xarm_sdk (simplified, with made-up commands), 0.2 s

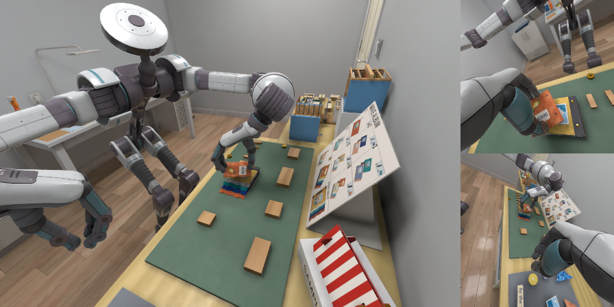R 697 -531 223, -1 -1 -100, 34 94 -1, 4, tips 22 46 153, 29 71 155, 6 70 154. L 694 -86 95, 0 -2 -100, 84 54 -1, 69, tips 22 -12 153, 30 -99 154, 6 -103 154. Camera 1048 -542 506, -54 65 -53, 80 60 -7
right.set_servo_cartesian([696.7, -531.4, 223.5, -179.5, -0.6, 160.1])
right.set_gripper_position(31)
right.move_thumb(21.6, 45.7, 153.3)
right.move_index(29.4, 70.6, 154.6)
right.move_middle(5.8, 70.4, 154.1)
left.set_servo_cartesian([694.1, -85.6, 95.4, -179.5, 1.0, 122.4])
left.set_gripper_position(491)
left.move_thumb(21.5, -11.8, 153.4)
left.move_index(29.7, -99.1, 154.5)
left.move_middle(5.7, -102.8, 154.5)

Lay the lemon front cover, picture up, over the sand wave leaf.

right.set_servo_cartesian([696.6, -531.5, 223.8, -179.5, -0.7, 160.1])
right.set_gripper_position(26)
right.move_thumb(21.4, 45.5, 153.5)
right.move_index(29.4, 70.1, 154.7)
right.move_middle(5.8, 69.8, 154.0)
left.set_servo_cartesian([692.8, -72.9, 89.5, -180.0, 0.4, 111.1])
left.set_gripper_position(387)
left.move_thumb(22.5, -25.8, 152.5)
left.move_index(29.7, -92.7, 153.9)
left.move_middle(5.7, -97.8, 153.9)
